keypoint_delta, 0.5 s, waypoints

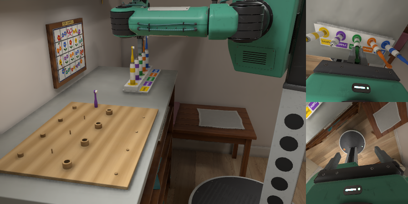R 314 90 1351, 0 100 0, 53 0 85, 110. L -59 270 1354, 0 100 1, 15 -1 99, 12. Base. Camera 426, 1 38 93, 100 -2 0

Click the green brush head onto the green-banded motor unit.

R497500502501501499501501499 L498496501500500486504499510 B500500500
